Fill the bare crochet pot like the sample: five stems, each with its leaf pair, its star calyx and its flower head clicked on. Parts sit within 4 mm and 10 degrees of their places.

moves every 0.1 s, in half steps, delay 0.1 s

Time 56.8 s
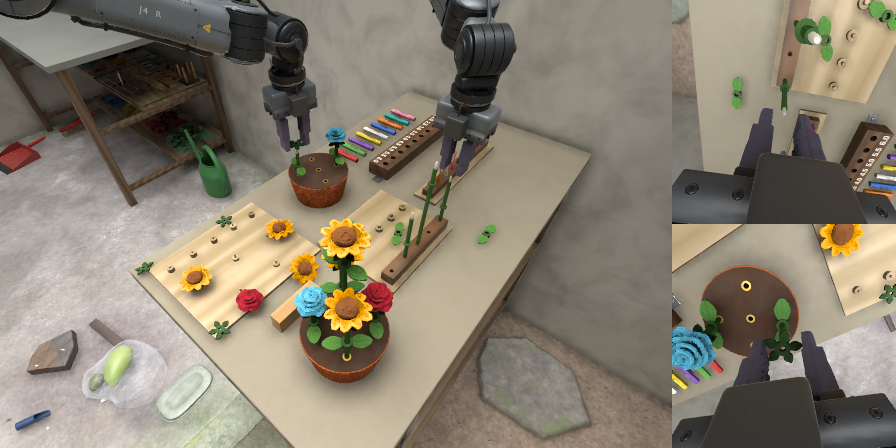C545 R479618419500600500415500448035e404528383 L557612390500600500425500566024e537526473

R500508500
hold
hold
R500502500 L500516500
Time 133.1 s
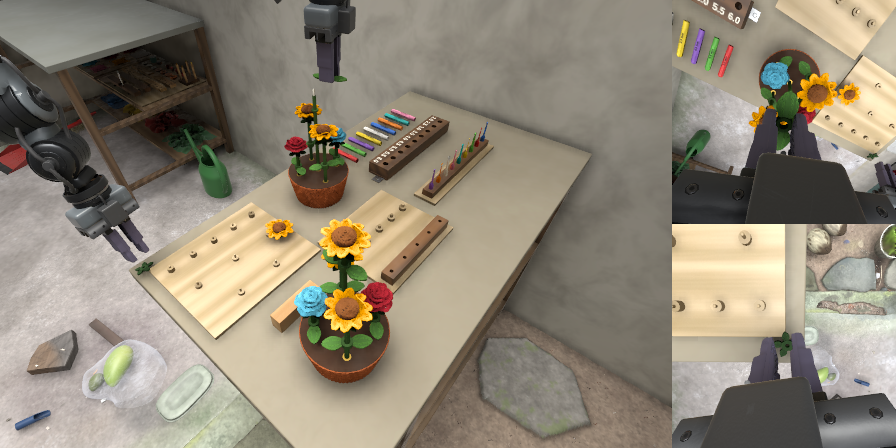C545 R404640364525596485447500415017e364502378 L498582425500600500461500408017e581523434

L486498499
L472498496
L463502493
L465510493
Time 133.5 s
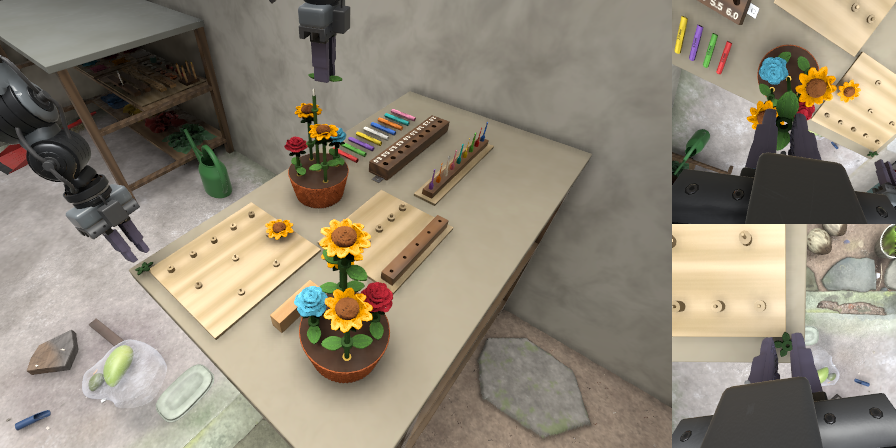C545 R404640363525596485447500415017e364502378 L494582424500600500461500408017e577525431

L478526496
L492540499
L500536502
L502524502
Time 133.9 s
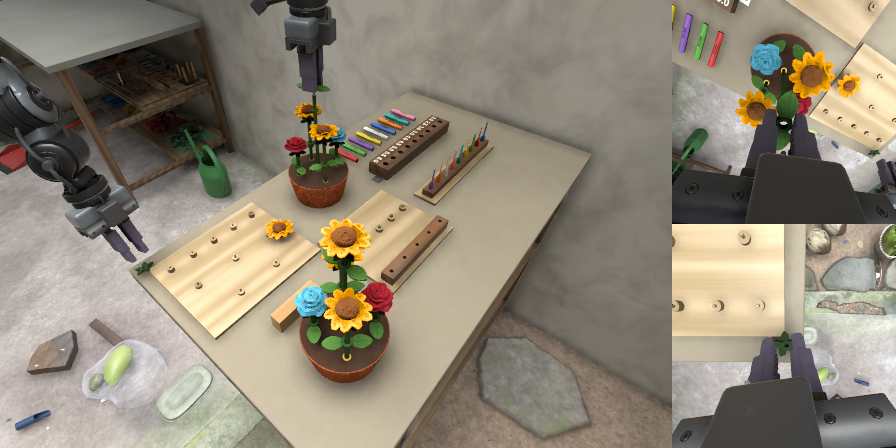C545 R404640364525596485447500415017e364502378 L490588424500600501461501408017e572527440

L502512498
hold
hold
R504514498 L500506500
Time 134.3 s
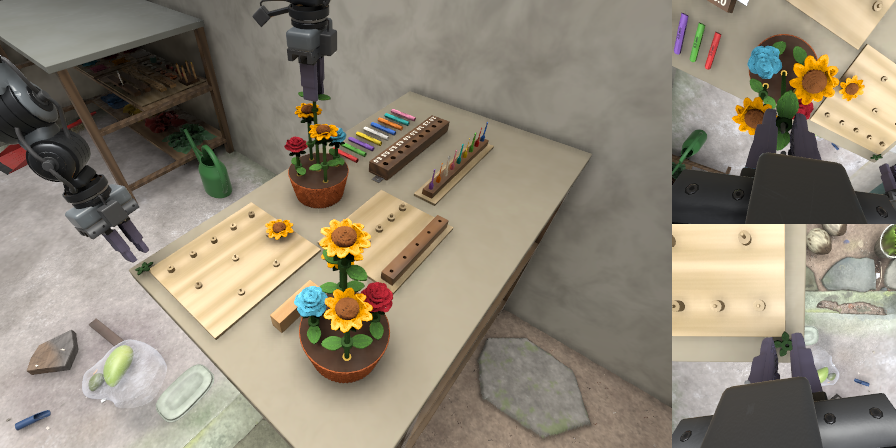C545 R404640363525596485447500415017e364502378 L490590423500600500461500408017e572527443

R508528497 L500514502
R510536497 L500516502
R509538493 L500516500
R507530493 L500514500
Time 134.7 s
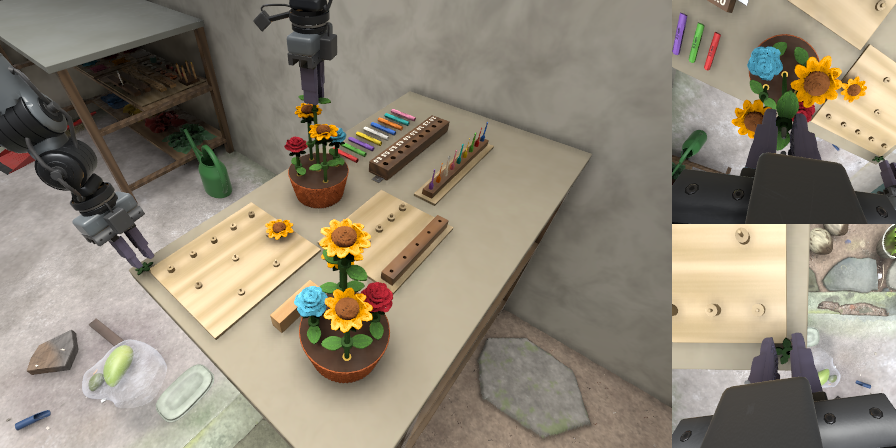C545 R406647363525596485448500415017e370508379 L490593423500600500461500408017e570528448

R506520498 L500512502
R502512498 L498512500
R502506498 L500510498
L500506500
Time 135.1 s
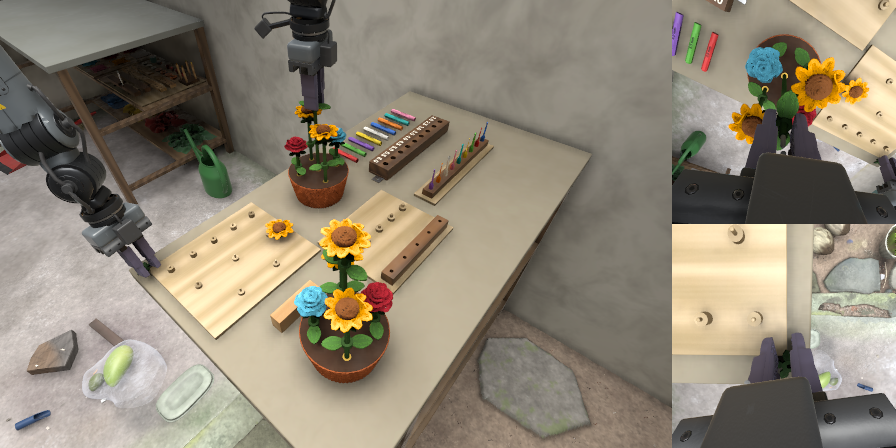C545 R407651362525596485448500415017e373511379 L490596424500600500461500408017e568528452

hold
hold
R498500500500500500490 L500500500500500500513
hold
hold
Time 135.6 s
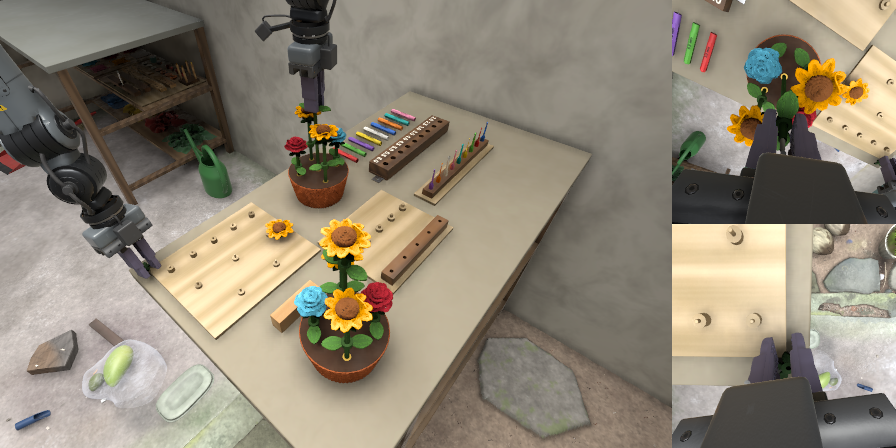C545 R407651362525596485448500415017e373511379 L490596424500600500461500408017e568528453

hold
hold
hold
hold
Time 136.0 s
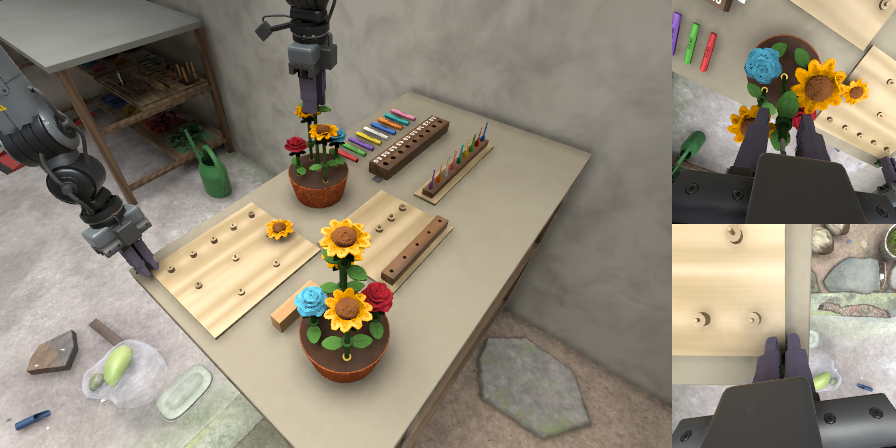C545 R407651362525596485448500415009e372511379 L490596424500600500461500408030e568528453

R502500500500500500497
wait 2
R500500500
R500498502 L500496500
R503482508500504500500 L500480500
R509464513502506500500 L500460498
R528448524504510502500 L500442498
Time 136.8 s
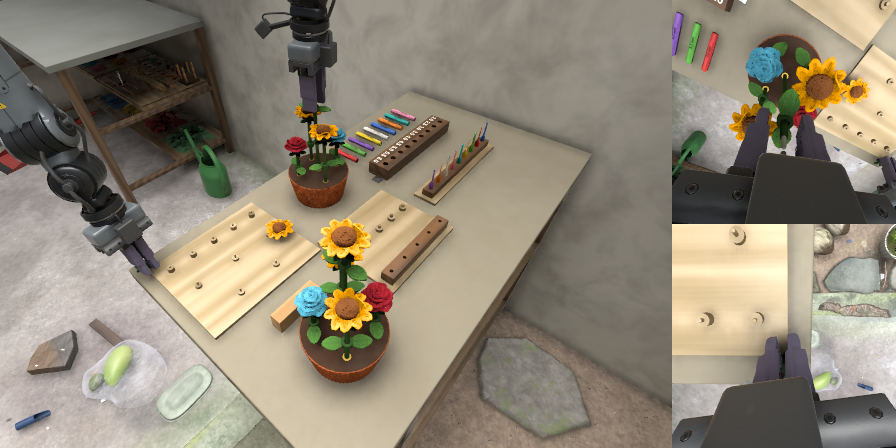C545 R408648363525596485446500416009e369508379 L490593424500600500461500408030e571528445

R549440534506514503500 L506436503
R562438543508518503500 L528454522
R566440543508518503500e484482497 L547478538
R568444547508518503500e492490497 L562504551
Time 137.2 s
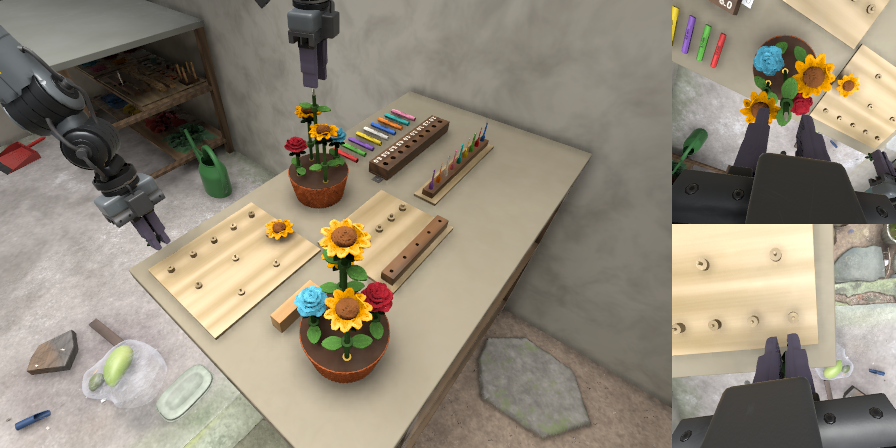C545 R420633372520597487435503424009e363502379 L496582428500600500461500408030e579523430

R570444544508518503500 L571520554
R570446546508518503500 L573530560
R572448544506518503500 L571534560
R572448544506520503500 L569534557
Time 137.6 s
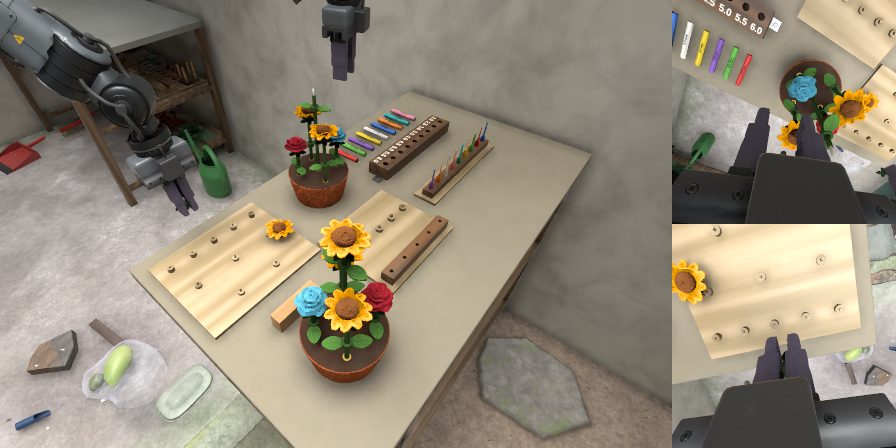C545 R434622381516598490426505433009e363503381 L509587439500600500461500408030e593516445

R574448544506520503500 L569532553
R572448544506518505500 L556526542
R572448540506518505500e529534516 L534516527e524470522
R572448540506520505500e534536519 L515508511e510488501
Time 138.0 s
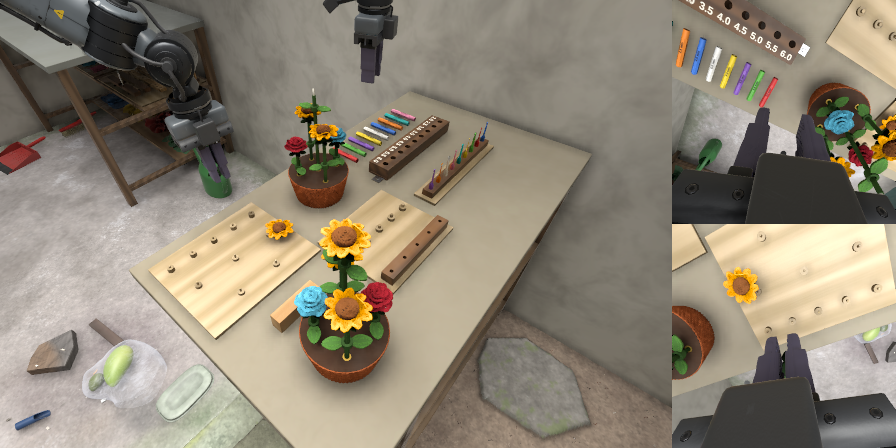C545 R452609392511599493416506446009e368509385 L523593450500600500461500408030e602505461

R572448542506520505500
R572450546506518505500
R572450542504518506500
R574448542504520506500
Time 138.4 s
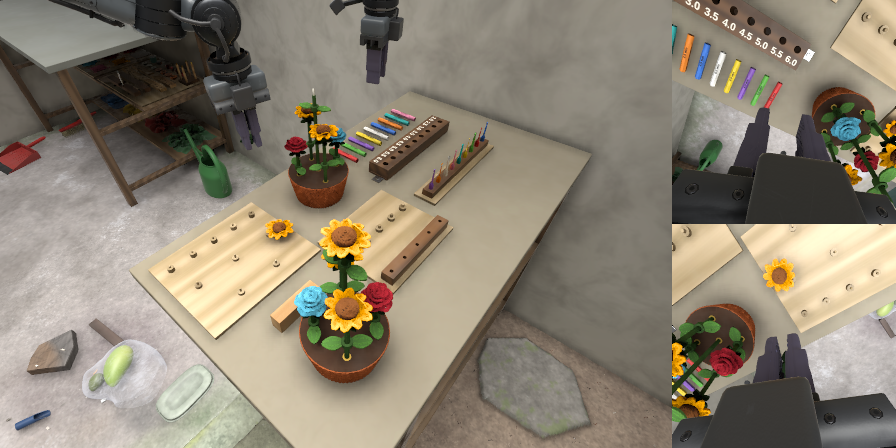C545 R466599401507600496409504458009e378518392 L524594450500600500461500408030e602504462

R574448542504520506500
R572448544504518506500
R565452539504516506500
R551464530502514504500
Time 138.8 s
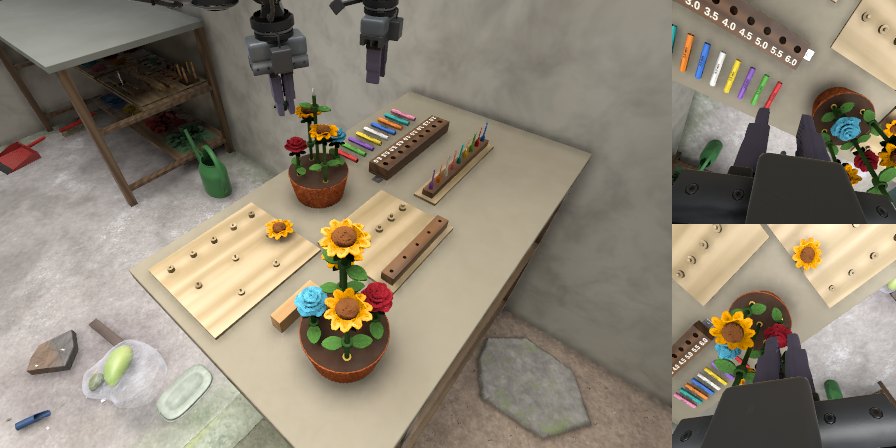C545 R481587410502600499404502472009e393526395 L523594450500600500461500408030e602504462

R534476521502510502500
R515488509
R504496504
hold
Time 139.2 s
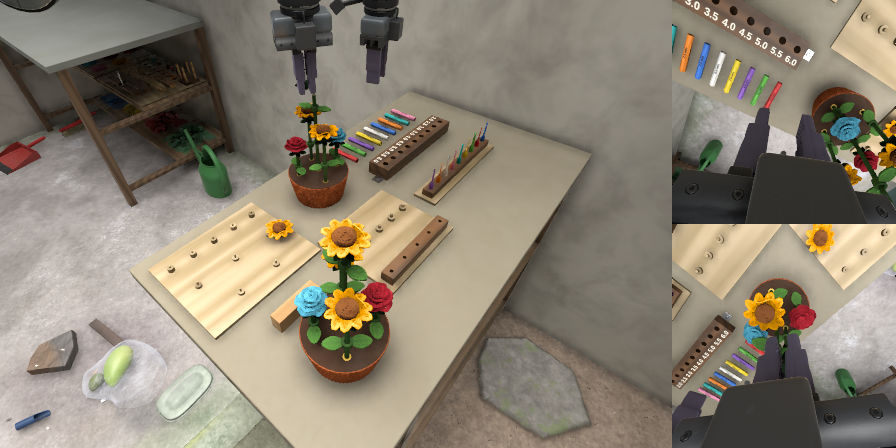C545 R488583414500600500403500477009e399528395 L523594450500600500461500408030e602504462

hold
R507488507500500494500
R513476515497500490500
R515484515497500488500
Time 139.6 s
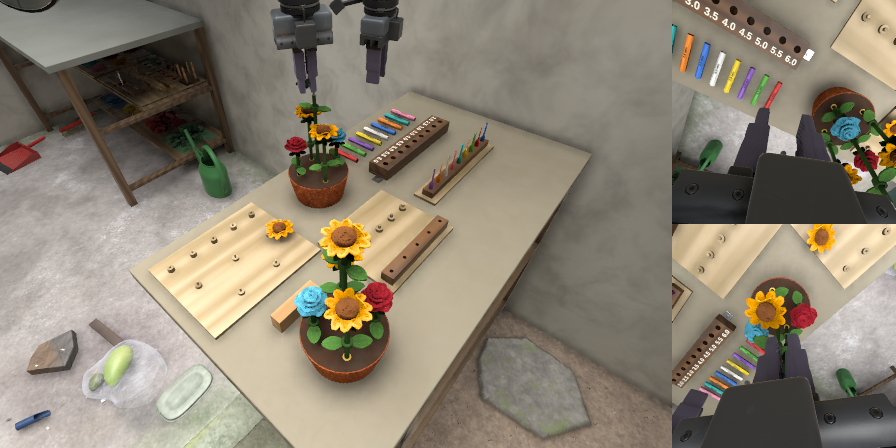C545 R489581415503600500403503477009e399528392 L523594450500600500461500408030e602504462

R515502513499500486500
R509524509499500486500
R504540504499500486500
R502536502
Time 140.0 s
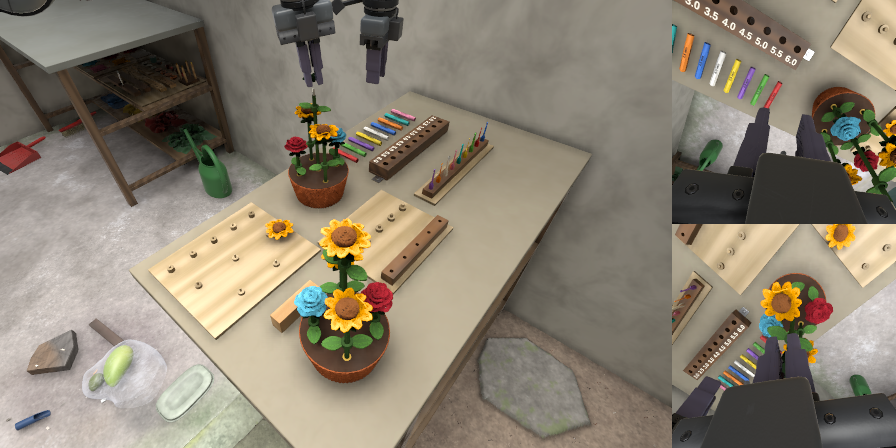C545 R491583418513599498403513477009e400527385 L523594450500600500461500408030e602504462

R500524502
R500512502
hold
hold
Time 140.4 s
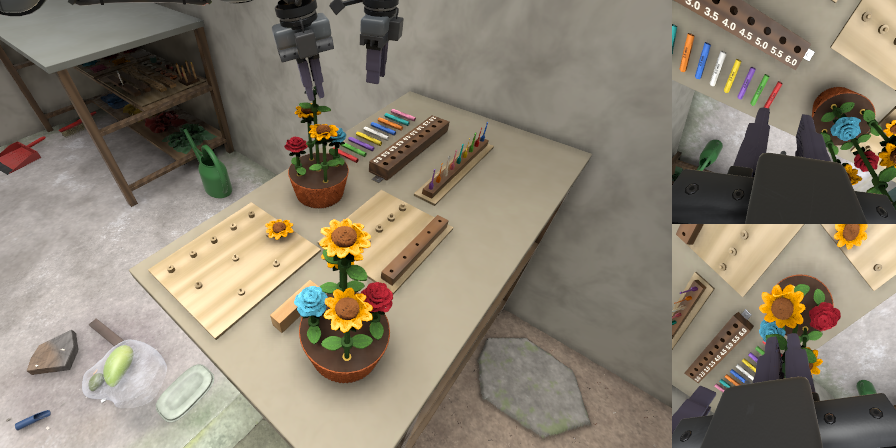C545 R491588418516599498404515477009e399527385 L523594450500600500461500408030e602504462

hold
R502506500
R502512500500500500508
hold
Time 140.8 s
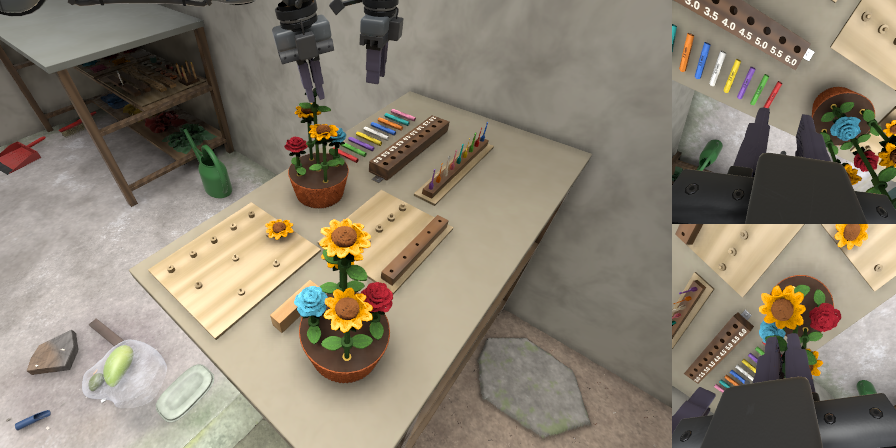C545 R492589418516599498404515477009e399527385 L523594450500600500461500408030e602504462

hold
hold
hold
R500502500
R500498500
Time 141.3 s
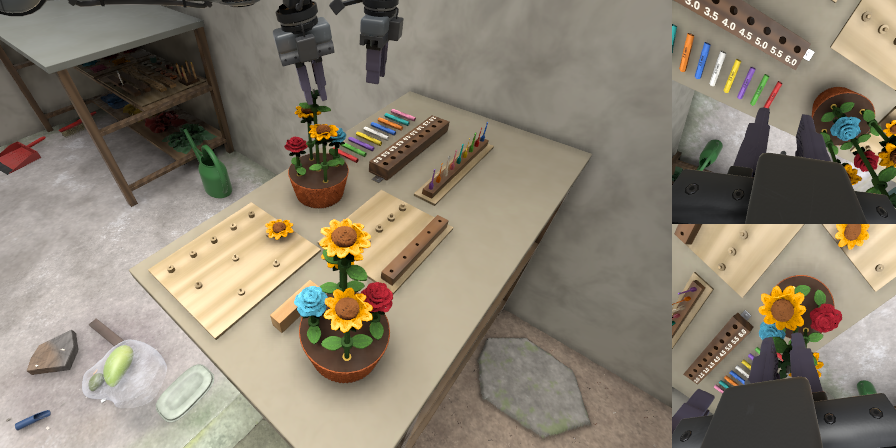C545 R492589418516599498404515477017e399527385 L523594450500600500461500408030e602504462

R500482500
R498466496500500500508
R489472485500498502500
R480488472498496504523
